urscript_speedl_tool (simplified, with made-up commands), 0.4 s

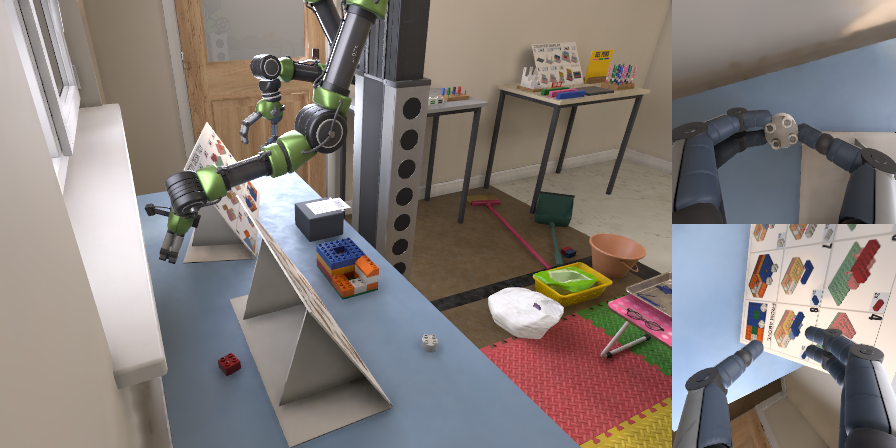R -257 453 1394, -44 84 -32, -77 -53 -34, 46, tips 0 -32 146, 12 31 147, -12 32 147. L -415 609 971, -38 92 0, -7 -3 100, 23, tips 0 19 128, 12 -20 130, -12 -22 131. Base. Camera 660, 0 47 88, 100 -1 0

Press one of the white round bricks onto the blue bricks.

right: speedl(in_tool([0.000, 0.000, 0.000, 0.00, 0.00, 0.00]), a=5)
right: rq_move(162)
right: set_thumb([0.000, 0.000, 0.000])
right: set_index([0.000, 0.000, 0.000])
right: set_middle([0.000, 0.000, 0.000])
left: speedl(in_tool([-0.048, -0.139, -0.111, 0.42, -0.10, 0.07]), a=5)
left: rq_move(237)
left: set_thumb([0.000, 0.000, 0.000])
left: set_index([0.000, 0.000, 0.000])
left: set_middle([0.000, 0.000, 0.000])
set_base([0.000, 0.000, 0.000])
